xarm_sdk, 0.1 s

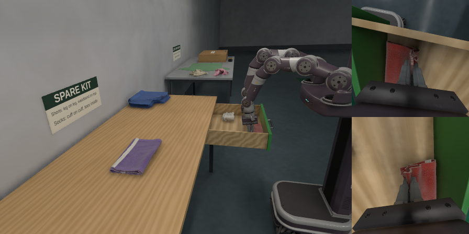R 425 -232 718, -17 0 -98, -98 -1 17, 8. L 423 -12 721, -17 -1 -99, 99 1 -17, 9. Base. Camera 543 1388 1401, 25 -89 -38, -97 -25 -5
right.set_servo_cartesian([424.9, -232.2, 717.7, 170.0, -0.1, -89.6])
right.set_gripper_position(70)
left.set_servo_cartesian([423.1, -12.4, 720.8, -170.2, 0.2, 90.6])
left.set_gripper_position(83)
base.move(0.0, 0.0, 0.0)

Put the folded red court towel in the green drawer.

right.set_servo_cartesian([441.9, -232.1, 705.5, 167.5, 0.0, -89.6])
right.set_gripper_position(38)
left.set_servo_cartesian([440.2, -12.4, 707.7, -167.7, 0.1, 90.6])
left.set_gripper_position(51)
base.move(0.1, 0.1, 0.0)
